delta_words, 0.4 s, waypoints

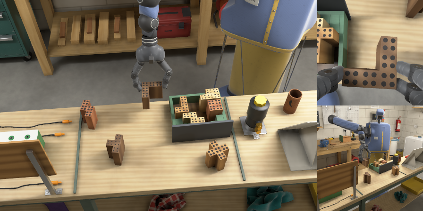R -58 1098 986, 1 94 -35, -100 0 -2, 77, tips 0 -51 176, 15 49 178, -15 49 178. Base. Camera 1258, -2 78 62, 100 3 0

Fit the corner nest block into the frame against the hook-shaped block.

R right 96 up 44 near 1 ccw 3 close 15t500523496i500481498m500481497 B500500500
